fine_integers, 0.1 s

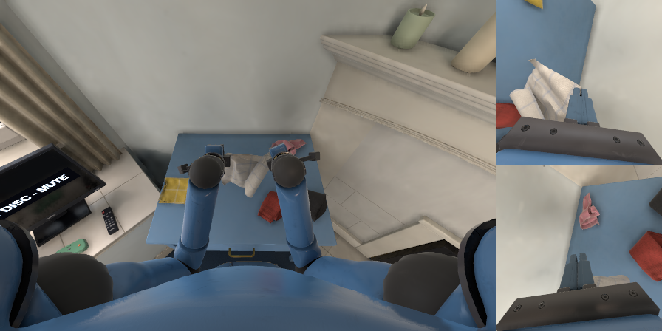R 492 -108 472, 74 -6 -67, -64 -40 -66, 5. L 491 100 472, 74 0 -67, 67 0 74, 2. Base. Head 0 56. Camera 101 0 987, 56 0 -83, 0 -100 0
49228,-10843,47160,-21304,14267,-9878,497,49091,9959,47221,17241,17277,7685,201,0,0,0,-1,9812

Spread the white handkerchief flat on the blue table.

49249,-10972,47229,-22651,13061,-10649,47,49086,10004,47269,17226,17279,7689,0,-6,6,0,0,9818
